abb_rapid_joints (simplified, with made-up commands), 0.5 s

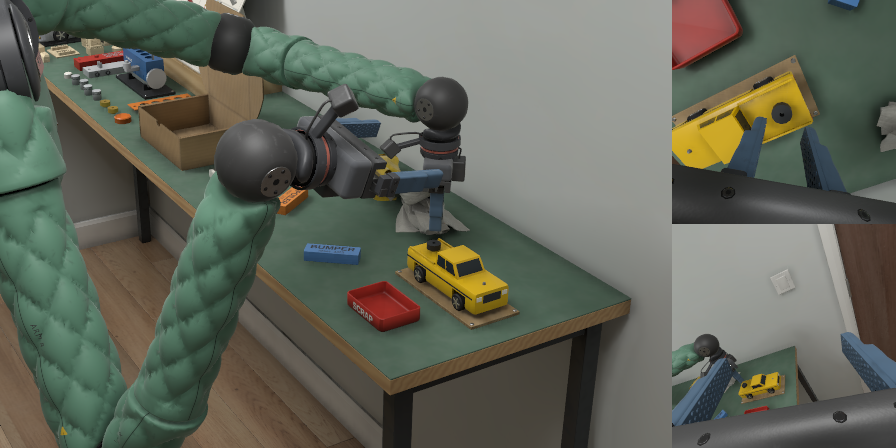R joints 8 16 45 144 -114 88 -3, 536 -465 442, 92 33 -20, 29 -93 -21, 110. L joints 65 24 -78 91 -113 91 -142, 794 -8 114, 0 0 -100, 45 89 0, 36. Torso joints 823. Base. Camera 71 -1605 935, 29 85 -43, 95 -32 0
T_ROB_R: MoveAbsJ [7.8,16.1,44.9,144.0,-113.9,88.2,-3.0], v10, fine, tool0;
T_ROB_R: g_MoveTo 110.0;
T_ROB_L: MoveAbsJ [65.5,23.8,-78.1,90.7,-112.8,91.4,-142.4], v10, fine, tool0;
T_ROB_L: g_MoveTo 36.0;
Set_torso [823.5];
Set_base [0.0,0.0,0.0];

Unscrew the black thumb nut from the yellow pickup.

T_ROB_L: MoveAbsJ [64.8,23.2,-80.0,88.6,-113.5,88.8,-149.7], v80, fine, tool0;
Set_base [0.1,-0.1,0.0];
